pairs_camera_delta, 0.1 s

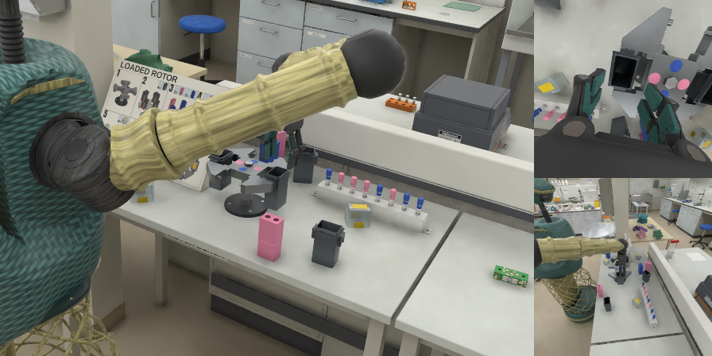R 38 -56 1647, -8 88 46, -81 -32 48, 65. Base. Camera 881, 7 -88 -46

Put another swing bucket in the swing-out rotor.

position x=+13 y=-15 z=+27 rotation rx=-0.6 ry=+7.5 rz=+4.0 grip=-1 | base forward=+0 left=+0 turn_left=+0.0
